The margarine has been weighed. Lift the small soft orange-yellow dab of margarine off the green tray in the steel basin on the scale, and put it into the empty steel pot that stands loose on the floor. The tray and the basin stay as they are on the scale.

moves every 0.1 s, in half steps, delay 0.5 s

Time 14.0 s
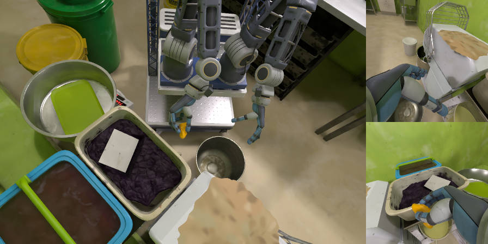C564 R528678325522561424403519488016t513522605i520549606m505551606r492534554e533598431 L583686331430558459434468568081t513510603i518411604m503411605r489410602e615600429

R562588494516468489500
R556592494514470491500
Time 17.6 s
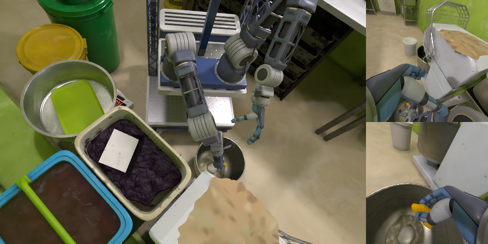C564 R601815332546588507485516402016t513522605i520549606m505551606r492534554e548698339 L583688331430558459434468568081t513510603i518411604m503411605r489410602e615601429

R500540500e500542500 L500540502e500542500
R500536500e500540500 L498538502e498542502
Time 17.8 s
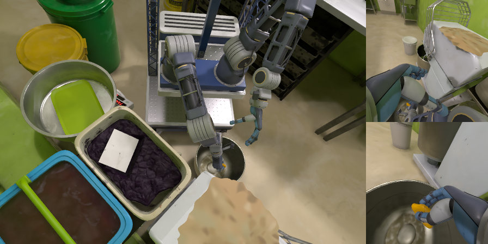C564 R601821332546588507485516402016t513522605i520549606m505551606r492534554e548703339 L582693331430558459434468568081t513510603i518411604m503411605r489410602e616605428

R500526500e498530498 L498528502e494540512
R500510500 Le494524510
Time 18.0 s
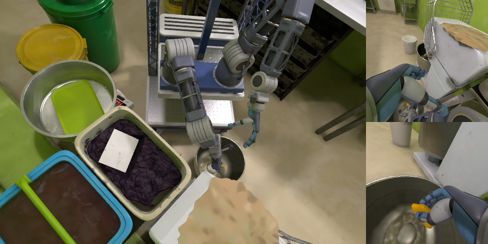C564 R601826332546588507485516402016t513522605i520549606m505551606r492534554e548708340 L583698331430558459434468568081t513510603i518411604m503411605r489410602e616609427

hold
hold
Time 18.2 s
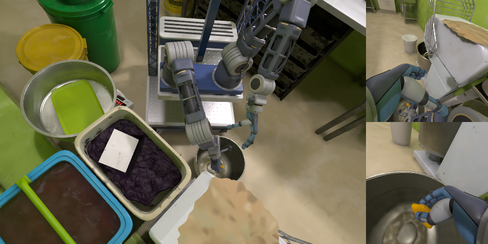C564 R601830332546588507485516402016t513522605i520549606m505551606r492534554e548713340 L583702331430558459434468568081t513510603i518411604m503411605r489410602e616614427

hold
hold
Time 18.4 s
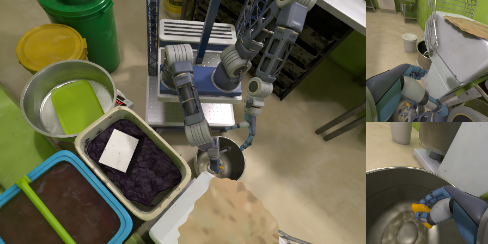C564 R601834332546588507485516402016t513522605i520549606m505551606r492534554e548717340 L582706331430558459434468568081t513510603i518411604m503411605r489410602e616618427

R502518498496498504500
R506540494494496508500
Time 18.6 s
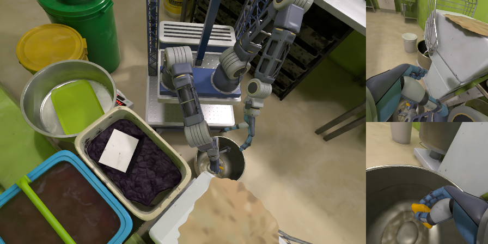C564 R601835332546588507485516402016t513522605i520549606m505551606r492534554e548719339 L582708331430558459434468568081t513510603i518411604m503411605r489410602e615622429

R508556494492496510500
R508566492490496512500
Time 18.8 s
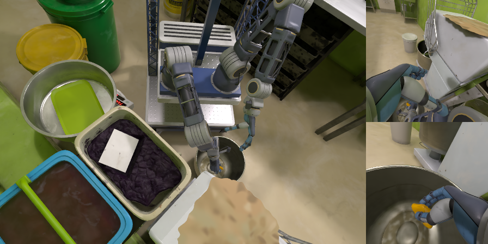C564 R601835332546588507485516402016t513522605i520549606m505551606r492534554e548718339 L582707331430558459434468568081t513510603i518411604m503411605r489410602e615621429

R510574490490494512500
R510576492492494512500
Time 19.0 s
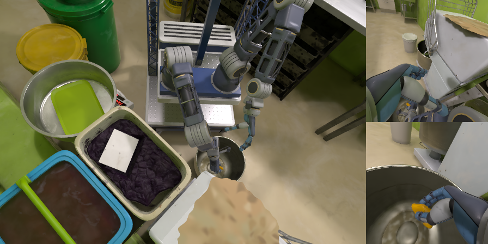C564 R601835331546589507485515402016t513522605i520549606m505551606r492534554e548719339 L582707331430558459434468568081t513510603i518411604m503411605r489410602e615621429

R506572494494496510500
R504564496494498506500
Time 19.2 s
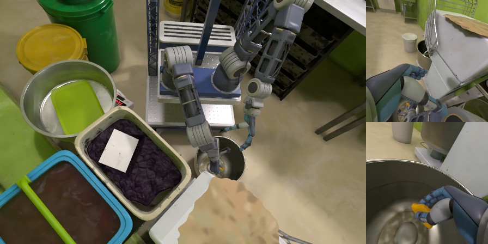C564 R602841331543590505486512402016t513522605i520549606m505551606r492534554e551722341 L582707331430558459434468568081t513510603i518411604m503411605r489410602e615621429

R502556496496498504500
R502550498
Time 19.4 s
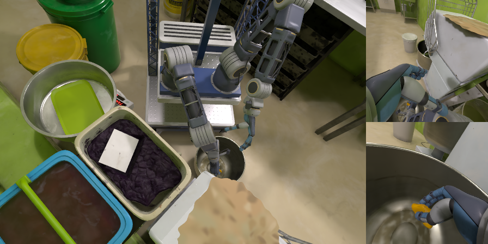C564 R602846330540592503487509401016t513522605i520549606m505551606r492534554e555728343 L582707331430558459434468568081t513510603i518411604m503411605r489410602e615621429

R502540498498500502500
R500532498
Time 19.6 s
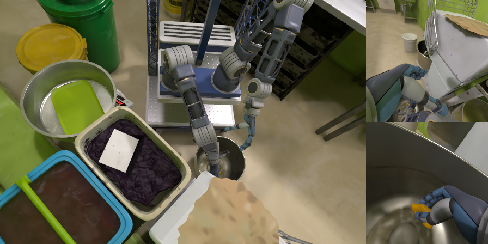C564 R604857329535594501489505401016t513522605i520549606m505551606r492534554e558736347 L582707331430558459434468568081t513510603i518411604m503411605r489410602e615621429

R500524500
R500516500
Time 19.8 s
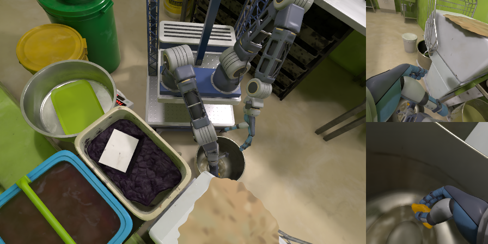C564 R604864328533594499490503401016t513522605i520549606m505551606r492534554e561742350 L582707331430558459434468568081t513510603i518411604m503411605r489410602e615621429

R502508500
hold
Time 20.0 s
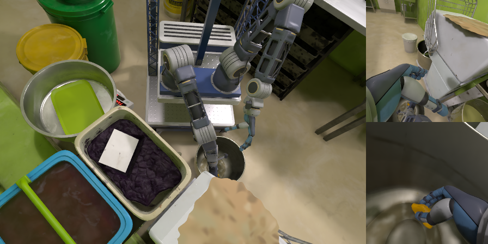C564 R604868328533595499490503400016t513522605i520549606m505551606r492534554e561748353 L582707331430558459434468568081t513510603i518411604m503411605r489410602e615621429

hold
hold
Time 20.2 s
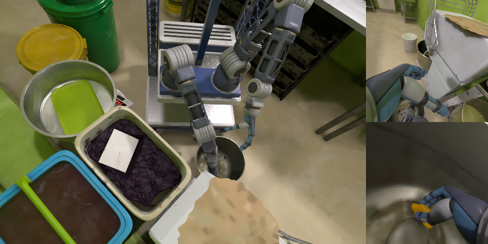C564 R604872328532595498490502401016t513522605i520549606m505551606r492534554e562752355 L582707331430558459434468568081t513510603i518411604m503411605r489410602e615621429

Rt500502500i499500500m500499500
Rt500498500i500506500m500505500r500500501
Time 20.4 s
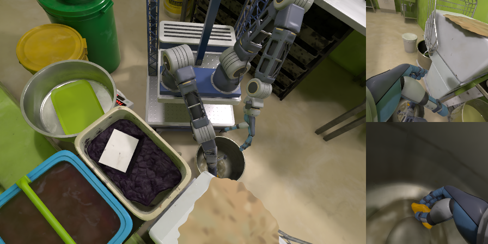C564 R604874328532595498490502400016t513522605i520549606m505551606r492534554e562754357 L582707331430558459434468568081t513510603i518411604m503411605r489410602e615621429

Rt500494500i500512500m500511500
Rt500493500i500513500m500512500
Rm500509500
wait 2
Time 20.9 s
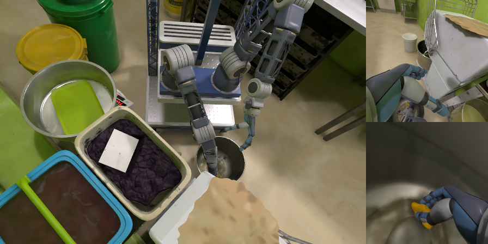C564 R604874328532595498490502401016t513522605i520550606m505551606r492534554e562754357 L582707331430558459434468568081t513510603i518411604m503411605r489410602e615621429

hold
hold
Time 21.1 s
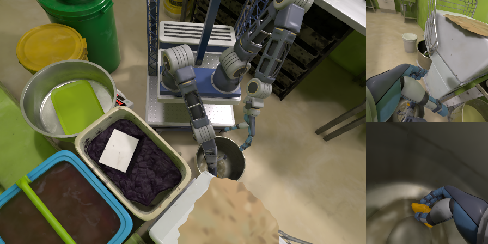C564 R604874328532595499490502401023t513520605i520555606m505555606r492534555e562754357 L582707331430558459434468568081t513510603i518411604m503411605r489410602e615621429

hold
R500490500t500497500i500503500m500503500
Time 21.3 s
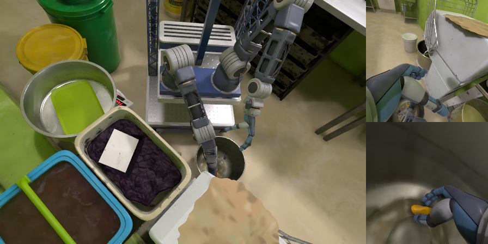C564 R604874328532595498490502401034t513516605i520563606m505563606r492534555e562754357 L582707331430558459434468568081t513510603i518411604m503411605r489410602e615621429

R500474500
R500456500t500495500i500505500m500505500
R500440502
R500422504502500498500t500494500i500506500m500505500
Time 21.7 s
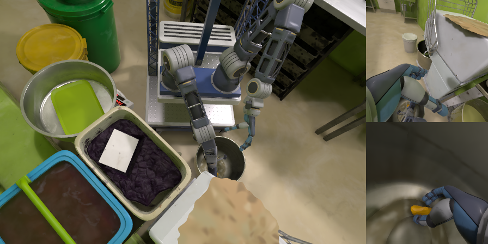C564 R604874328532595498490502401037t513515605i520564606m505564606r492534555e562754357 L582707331430558459434468568081t513510603i518411604m503411605r489410602e615621429

R498406504504502496500e482414455
R498396506504502494500t500494500i500506500m500505500e478406457
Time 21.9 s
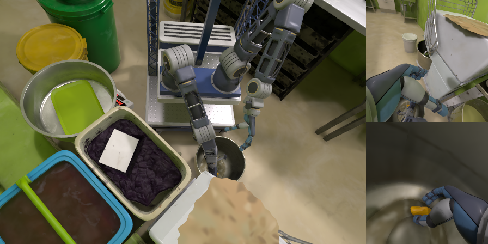C564 R604873328532595498490502401039t513514605i520565606m505566606r492534555e562754357 L582707331430558459434468568081t513510603i518411604m503411605r489410602e615621429

R498390508504502494500
R500386510506502492500t500494500i500505500m500506500
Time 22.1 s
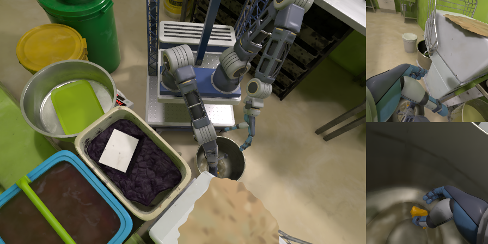C564 R604868328532595498490502401045t513511605i520568606m505568606r492534555e562749354 L582707331430558459434468568081t513510603i518411604m503411605r489410602e615621429

R498386510506504492500
R498390510506504492500t500494500i500505500m500506500
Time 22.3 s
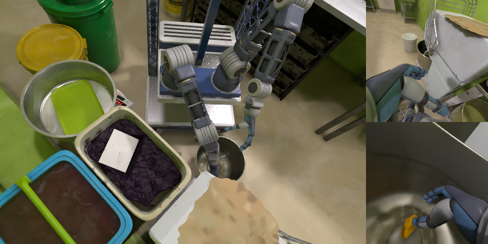C564 R604859329533594499490503401050t513508605i520571606m505571606r492534555e562742350 L582707331430558459434468568081t513510603i518411604m503411605r489410602e615621429

R498396510506504492500
R498404510506504492500t500495500i500505500m500505500
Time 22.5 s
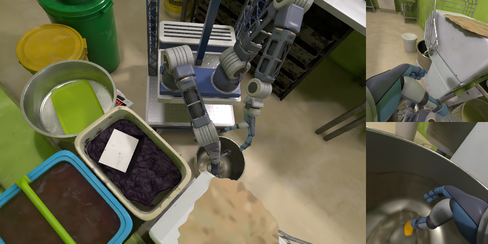C564 R604848329535594500489504401056t512505605i520574606m505574606r492534555e559732346 L582707331430558459434468568081t513510603i518411604m503411605r489410602e615622429

R500412510506502492500e470422499
R498422508506502494500t500495499i500505499m500505499e470432501
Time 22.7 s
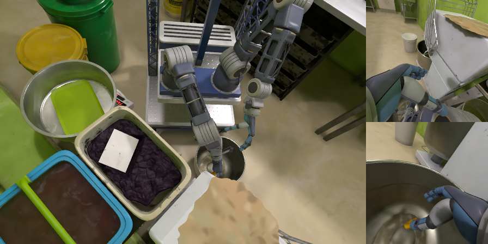C564 R604835330538593502488507401063t512502605i520577606m505577606r492534555e557721343 L582707331430558459434468568081t513510603i518411604m503411605r489410602e615622429

R498432508504502494500
R498452506
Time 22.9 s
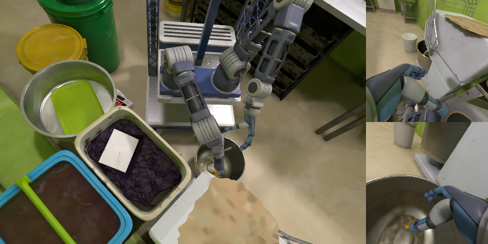C564 R604824331540591503487509401069t512498605i520580606m505580606r492534555e555710341 L582707331430558459434468568081t513510603i518411604m503411605r489410602e615622429

R500478504502500498500t500499500m500501500
hold
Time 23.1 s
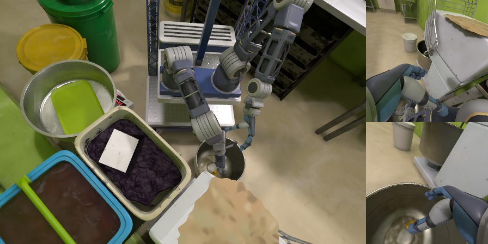C564 R604814333543590505486512402075t512495605i520583606m505583606r492534555e552700341 L582707331430558459434468568081t513510603i518411604m503411605r489410602e615622429

R500498500
hold
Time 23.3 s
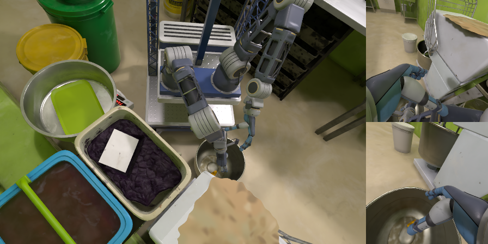C564 R603806333545589506485514402080t512493604i520585605m505585605r492534555e549693341 L583707331430558459434468568081t513510603i518411604m503411605r489410602e615621429

hold
hold
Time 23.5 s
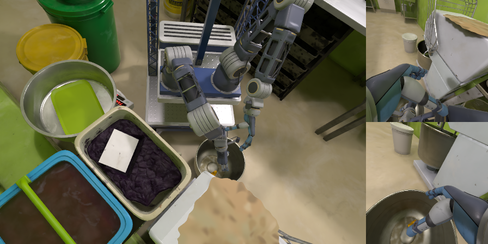C564 R603802334546589506485515402081t512492604i520587605m505587605r492534555e547688341 L583707331430558459434468568081t513510603i518411604m503411605r489410602e615621429

hold
hold
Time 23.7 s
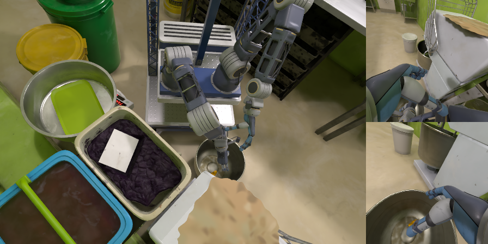C564 R603802334546588507485516402081t512491604i520587605m505587605r492534555e547687341 L582707331430558459434468568081t513510603i518411604m503411605r489410602e615621429

hold
hold
